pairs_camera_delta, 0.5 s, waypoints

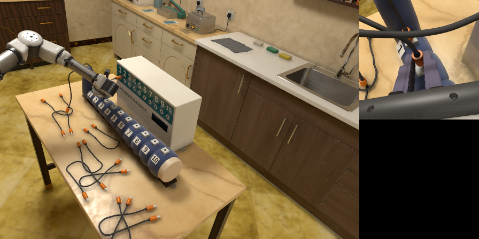R -415 -154 1372, -44 -5 90, 89 -16 43, 14. Base. Camera 1687, 13 -79 -59

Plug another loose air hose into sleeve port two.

position x=-3 y=+16 z=+12 rotation rx=-0.2 ry=+0.1 rz=-0.3 grip=-14 | base forward=+0 left=+0 turn_left=+0.0
